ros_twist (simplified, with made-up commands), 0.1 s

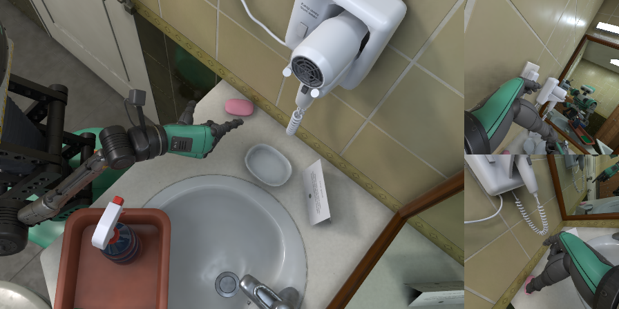R 529 -109 211, 46 73 -51, 87 -48 10, 66, tips 15 -8 124, 15 101 125, 6 44 74, -10 40 66, -21 39 59. L 418 103 520, 30 -92 -24, -92 -21 -33, 96, tips 15 12 123, 21 -106 124, 4 -106 125, -13 -107 122, -28 -104 102. Camera 495 -514 1005, 7 37 -93, 100 -7 5

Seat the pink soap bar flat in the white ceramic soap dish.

right_twist: {linear: {x: 0.087, y: 0.140, z: -0.170}, angular: {x: -0.37, y: 0.30, z: 0.06}}
right_gripper: {position: 0.066}
right_thumb: {thumb_x: 0.000, thumb_y: 0.000, thumb_z: 0.000}
right_index: {index_x: 0.000, index_y: 0.000, index_z: 0.000}
right_middle: {middle_x: 0.000, middle_y: 0.000, middle_z: 0.000}
right_ring: {ring_x: 0.000, ring_y: 0.000, ring_z: 0.000}
right_little: {little_x: 0.000, little_y: 0.000, little_z: 0.000}
left_twist: {linear: {x: 0.000, y: 0.000, z: 0.000}, angular: {x: 0.00, y: 0.00, z: 0.00}}
left_gripper: {position: 0.096}
left_thumb: {thumb_x: 0.000, thumb_y: 0.000, thumb_z: 0.000}
left_index: {index_x: 0.000, index_y: 0.000, index_z: 0.000}
left_middle: {middle_x: 0.000, middle_y: 0.000, middle_z: 0.000}
left_ring: {ring_x: 0.000, ring_y: 0.000, ring_z: 0.000}
left_little: {little_x: 0.000, little_y: 0.000, little_z: 0.000}
